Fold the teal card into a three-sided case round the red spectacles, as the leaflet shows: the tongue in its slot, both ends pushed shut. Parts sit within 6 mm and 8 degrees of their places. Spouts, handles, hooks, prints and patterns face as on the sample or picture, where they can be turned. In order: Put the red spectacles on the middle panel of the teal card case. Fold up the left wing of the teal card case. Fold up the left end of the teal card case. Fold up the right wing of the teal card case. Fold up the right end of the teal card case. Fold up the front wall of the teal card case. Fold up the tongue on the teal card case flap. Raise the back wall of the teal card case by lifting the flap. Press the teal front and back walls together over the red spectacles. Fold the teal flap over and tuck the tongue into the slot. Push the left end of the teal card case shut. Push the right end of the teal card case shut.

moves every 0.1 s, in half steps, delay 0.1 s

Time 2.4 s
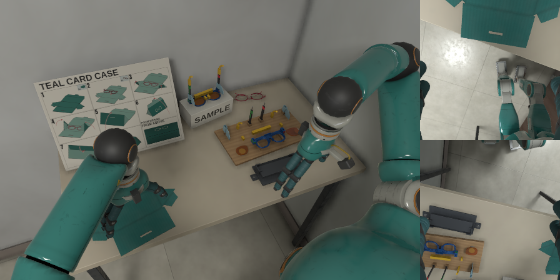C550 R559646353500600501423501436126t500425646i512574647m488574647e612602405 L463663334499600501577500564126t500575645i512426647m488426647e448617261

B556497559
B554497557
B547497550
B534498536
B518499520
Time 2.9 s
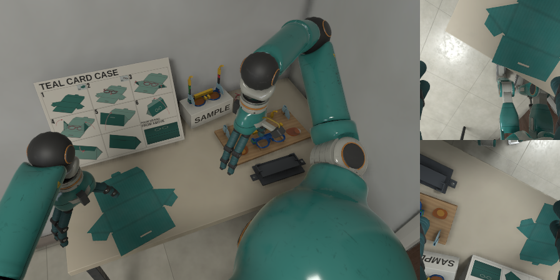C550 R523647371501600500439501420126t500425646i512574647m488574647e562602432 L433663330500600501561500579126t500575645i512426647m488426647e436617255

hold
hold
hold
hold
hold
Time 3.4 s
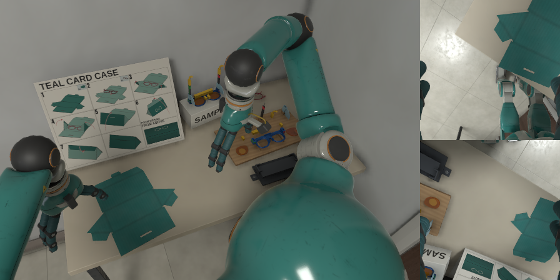C550 R521646371500600501441501419126t500425646i512574647m488574647e560602433 L432663328499600501559500581126t500575645i512426647m488426647e435617254

hold
hold
hold
hold
R497502499498498501500
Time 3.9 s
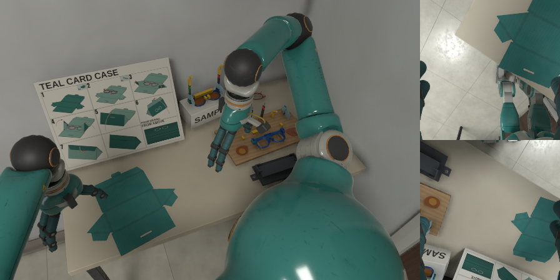C550 R520647371500600501441501419126t500425646i512574647m488574647e560602433 L431663329499600501559500581126t500575645i512426647m488426647e435617255

R493504497498494504500
R489504498498492504500e503500501
R484506498496490505500e504498499
R482506498496488508500e506500501
R481508496497484509500e504500502
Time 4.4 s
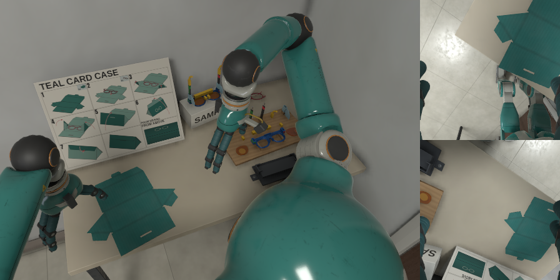C550 R517648370496600497448496415126t500425646i512574647m488574647e561603434 L431663329499600501559500581126t500575645i512426647m488426647e435617255

R475508495496480512500e504502502
R471508496494478513500e507502503
R467510498496476515500e508502502
R464510497497472517500e508502502
R462510497498470518500e509502503
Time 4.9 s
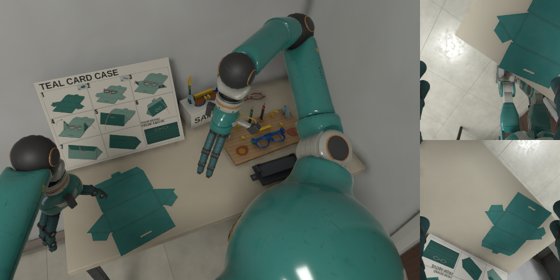C550 R510650369486599492466488407126t500425646i512574647m488574647e562603434 L431663329499600501559500581126t500575645i512426647m488426647e435617255

R459510496498468523500e509502503
R457510497499464524500e511504505
R455508501502462528500e511506505
R453506502504460528500e513504506
R453506502507458532500e513504506
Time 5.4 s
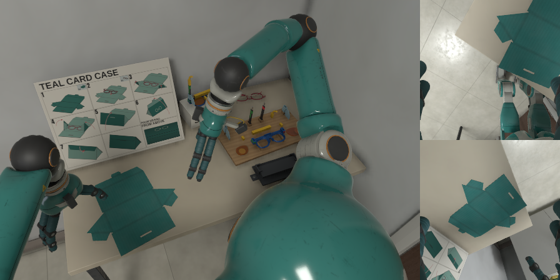C550 R498653369469594484501484401126t500425646i512574647m488574647e564604435 L431663329499600501559500581126t500575645i512426647m488426647e435617255

R452504501509454535500e513506506
R452502503512452535500e515504504
R453500505516452538500e515504504
R455496504519452540500e513506506
R457496504523450542500e515506504
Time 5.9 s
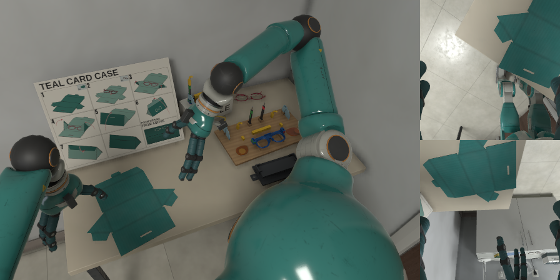C550 R483653369447581475550506414126t500425646i512574647m488574647e568605436 L431663329499600501559500581126t500575645i512426647m488426647e435617255

R460496505527450544500e518504505
R465492504529448548500e518506505
R468490502532448548500e519506507
R473492503536448550500e518510505
R477490501540448553500e518508505
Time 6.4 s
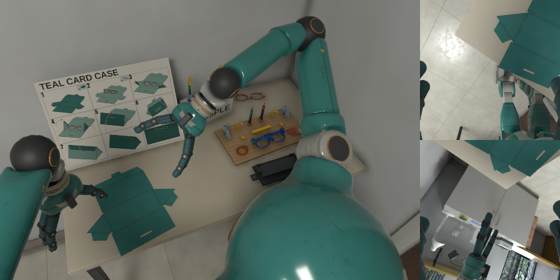C550 R474651369432565466571547448126t500425646i512574647m488574647e571607438 L431663329499600501559500581126t500575645i512426647m488426647e435617255

R483488499541450554500e518508505
R489488498542450556500e518508505
R497488495545452557500e518510505
R502484492546454561500e518510505
R507466486544454569500e521508503
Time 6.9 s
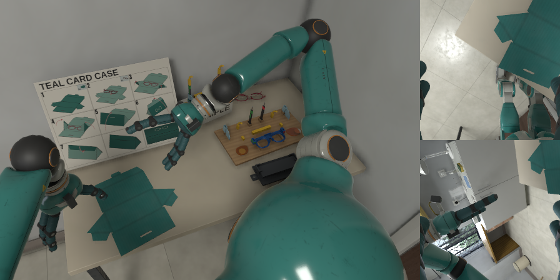C550 R471648368423542452545589506126t500425646i512574647m488574647e576609439 L431663329499600501559500581126t500575645i512426647m488426647e435617255

R513428479530458574500e526506502
R523398470511460567500e524504501
R539392462503460555500e523500499
R558410457503456544500e521500498
R572430459508454538500e521502498
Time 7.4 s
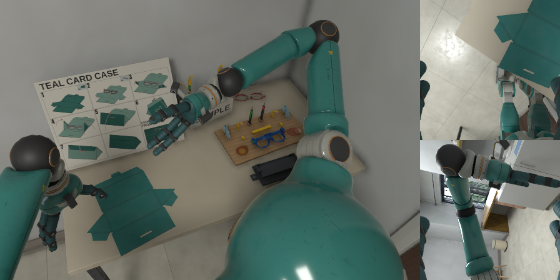C550 R478625360432507427481594527126t500425646i512574647m488574647e582610439 L431663329499600501559500581126t500575645i512426647m488426647e435617255

R579458467516454531500e522504500
R585482472523452523500e519504499
R584506482529454514500e518500498
R580524494534458508500e519502499
R577540507541464504500e518504498
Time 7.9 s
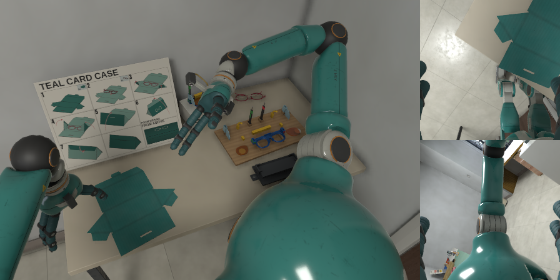C550 R501619352467512406450582528126t500425646i512574647m488574647e588610439 L431663329499600501559500581126t500575645i512426647m488426647e435617255

R567552521545470499500e516504499
R559556535548474497500
R550560546550480493500
R543562558553488489500
R536558568553494489500
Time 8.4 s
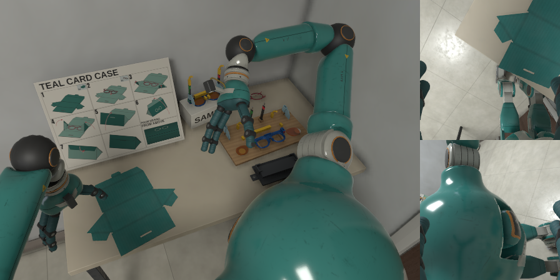C550 R519636363491556418444565551126t500425646i512574647m488574647e594611438 L431663329499600501559500581126t500575645i512426647m488426647e435617255

R528552575552498487500
R524542580549504487500
R521536582549508487500
R518530582547512488500
R517522580544514490500
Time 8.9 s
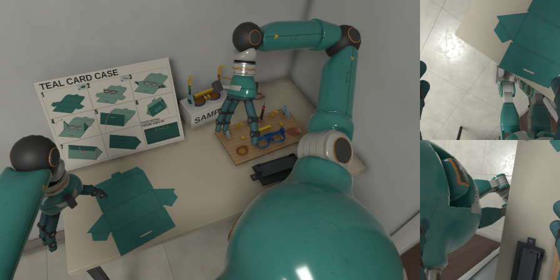C550 R525647384496585447452545576126t500425646i512574647m488574647e597612438 L431663329499600501559500581126t500575645i512426647m488426647e435617255

R516514578539516491500
R517508575537518490500
R516504567533516492500
R514502560530516494500
R512498554526516495500
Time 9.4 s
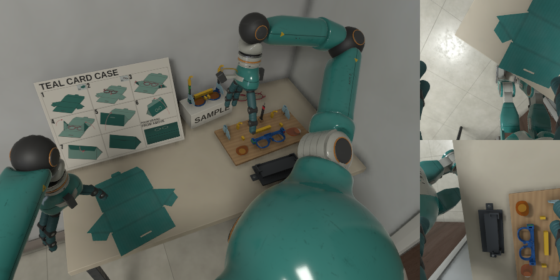C550 R529650405498598480467518593126t500425646i512574647m488574647e600613437 L431663329499600501559500581126t500575645i512426647m488426647e435617255

R512496547521516496500
R511496538518512495500
R510496529517510496500
R507496522512508497500
R506498516506506498500
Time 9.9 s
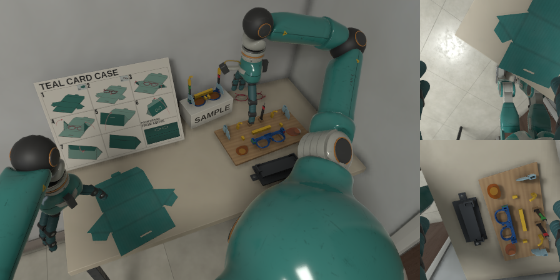C550 R532649416500600498480502598126t500425646i512574647m488574647e601614437 L431663329499600501559500581126t500575645i512426647m488426647e435617255

hold
hold
R500500500503500501500
hold
R500500500500500500500
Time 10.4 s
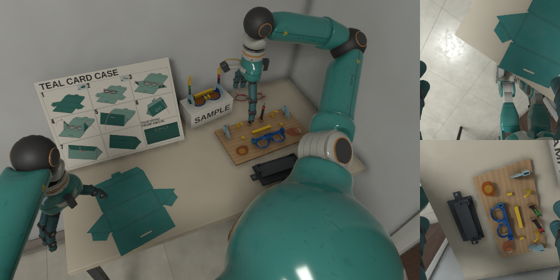C550 R533649418500600501482499598126t500425646i512574647m488574647e602614437 L431663329499600501559500581126t500575645i512426647m488426647e435617255

R503504508t500506500i500494500m500494500 Lt500494500i500506500m500506500
R508514531t500512500i500488500m500488500 L499504503500496500500t500488500i500512500m500512500
R515524555t500511500i500489500m500489500 L499506506500492500500t500488500i500512500m500512500
R519530572t500510499i500490499m500490499 L500508507500490500500t500490500i500511500m500511500
R521534578t500507500i500489500m500489500 L499508506502490499500t500493500i500511500m500511500
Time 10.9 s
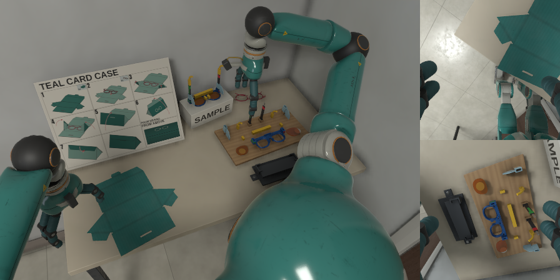C550 R535653428500600500482500598106t500438646i512561647m488561647e606618437 L431664330499600501555500583106t500562646i512439647m488439647e435617255

R522534579t500506500i500489500m500489500 L499510506502490499500t500495500i500511500m500511500
R522534579t500505500i500488500m500488500 L499508506502488499500t500495500i500511500m500511500
R523536581t500506500i500496500m500496500 L500508507500488500500t500494499i500511498m500511498
R522536579t500507500i500496500m500496500 L500508507500490500500t500492500i500511494m500511494
R521534578t500508500i500497500m500497500 L499510506500490500500t500492500i500512489m500512489
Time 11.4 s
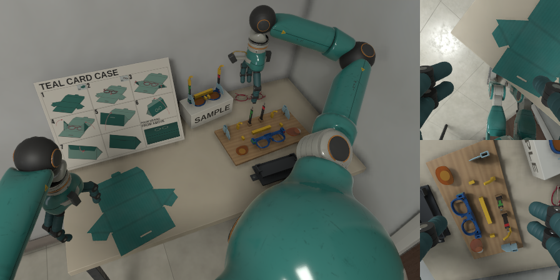C550 R541663450501600499481501598085t500447646i512549647m488549647e612624436 L431666331500600502547498588079t500553646i512457645m488457645e435618256

R518534574501500502500t500502500i500494500m500494500 L499510506502488499500t500491499i500513486m500513486
R514534572t500497500i500499500m500499500 L499508506503488501500t500491495i500511489m500511489
R513534570t500502500i500499500m500499500 L499508506501490502500t500491492i500503494m500503494
R508534567t500513499i500491499m500491499 L499508506500490500500t500491488i500502498m500502498
R506534563t500502500i500501500m500501500 L500508507502490499500t500489488i500502500m500502500
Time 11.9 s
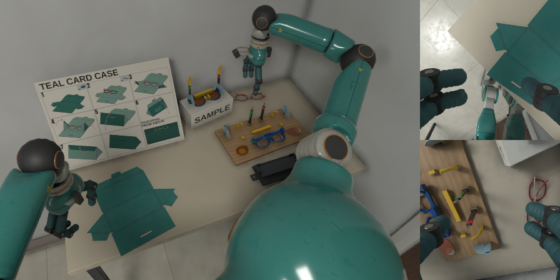C550 R545671467500600499481501598078t500450646i512545647m488545647e613625437 L431669333499600503538498592053t500540640i512470631m488470631e434618257

R504536560t500501500i500502500m500502500 L498508508502488499500t500491493i500501499m500501499
R504538553 L499510506502488499500t500494502i500506498m500506498
R502542542 L499510506502490499500t500504504i500501500m500501500
R501542533 L499508506500490500500t500501498
R498540523 L500508507500488500500t500499495
